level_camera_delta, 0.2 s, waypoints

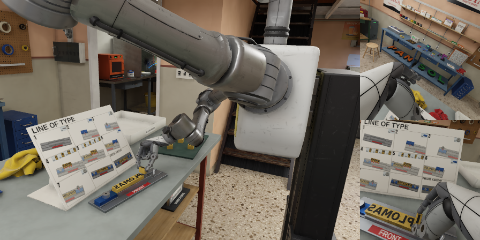R -128 471 951, -27 89 -37, -81 0 59, 13, tips 15 30 134, 17 70 135, 7 48 68, -11 47 60. L -270 -46 824, -18 57 80, 95 -11 29, 104, tips 9 10 133, 25 -112 135, 6 -113 135, -11 -113 131. Base. Camera 542, 1 27 96, 100 -4 0

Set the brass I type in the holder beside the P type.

R499523500500500500487t500521494i503480493m500499501r500499500 L500500500500500500500 B500500500
